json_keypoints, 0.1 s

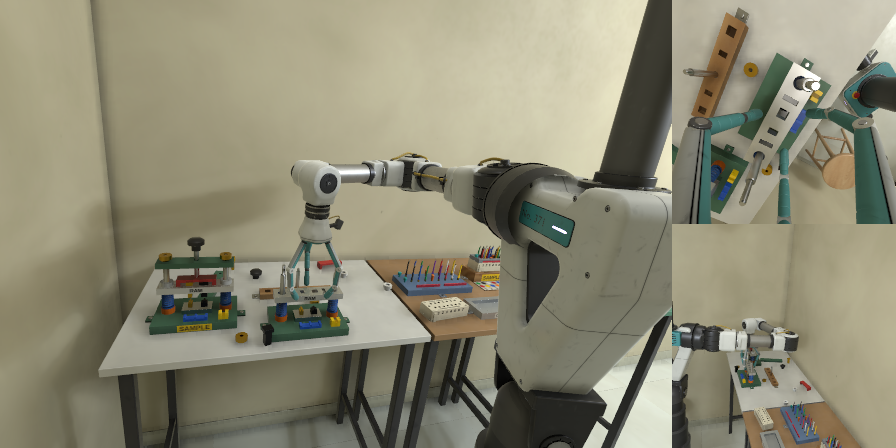R 399 -334 107, 1 -3 -100, -33 94 -3, 76, tips 0 -44 200, 39 22 199, -38 22 200. Base. Camera 322 417 515, 3 -96 -28, -99 -7 10
{"arm": {"points": [397.3, -330.9, 227.3, 414.3, -379.5, 108.8, 383.0, -289.0, 105.9], "thumb": [0.0, -44.0, 199.7], "index": [38.6, 22.3, 199.4], "middle": [-38.3, 22.4, 199.7]}, "base": [0.0, 0.0, 0.000]}

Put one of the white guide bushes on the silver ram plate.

{"arm": {"points": [369.8, -339.9, 259.0, 383.5, -379.0, 140.1, 358.6, -307.4, 137.9], "thumb": [0.0, -32.0, 199.7], "index": [28.6, 16.2, 199.4], "middle": [-28.3, 16.4, 199.7]}, "base": [0.1, -0.1, 0.000]}
